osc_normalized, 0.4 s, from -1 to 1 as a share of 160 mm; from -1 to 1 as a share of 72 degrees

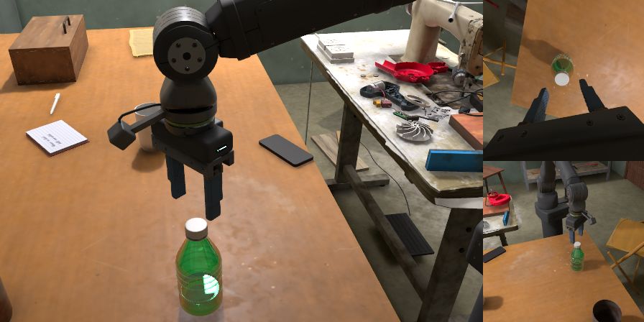R 178 597 203, 0 0 -100, 92 39 0, 62. Camera -330 754 606, 77 -34 -54, -41 -91 0

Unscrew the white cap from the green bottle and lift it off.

[-0.018, 0.014, -0.194, 0.000, 0.000, 0.000, -0.12]
